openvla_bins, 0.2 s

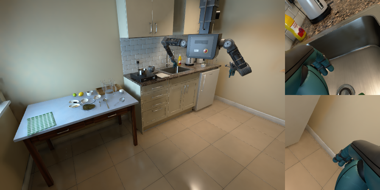R 1244 -270 1876, 4 91 41, 66 -34 67, 96, tips 15 -12 123, 21 106 124, 4 106 125, -13 107 122. L 575 -495 2372, 4 90 43, -63 35 -69, 78, tips 15 0 124, 21 -94 125, 4 -94 125, -12 -94 121. Base. Camera 787, -4 -91 -42

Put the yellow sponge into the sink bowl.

done
